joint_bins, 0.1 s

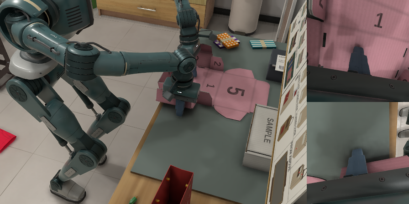R joints 96 29 -109 75 -80 76 -46, 549 -173 23, 0 1 -100, -100 0 0, 0. L joints 89 25 -98 88 81 -64 67, 541 43 26, 25 -20 -95, -1 -98 21, 0. Torso joints 302. Base. Camera 755 -1030 851, -25 70 -67, 94 33 0

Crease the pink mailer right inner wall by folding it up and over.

129 128 128 129 128 129 128 0 128 128 128 128 128 128 128 0 128 128 128 128
